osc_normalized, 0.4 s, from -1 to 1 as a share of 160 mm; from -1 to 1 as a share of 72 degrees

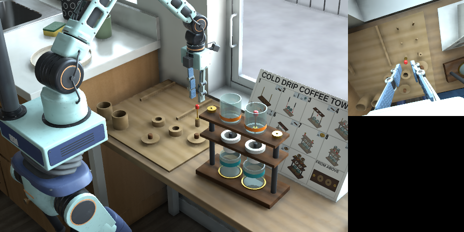R 545 -46 886, -1 0 -100, 0 -100 0, 33. Base. Camera -690 -1292 1881, 57 63 -53, 73 -69 -4

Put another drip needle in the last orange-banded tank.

[0.004, 0.005, -0.026, 0.000, 0.000, 0.000, 0.53, 0.000, 0.000, 0.000]
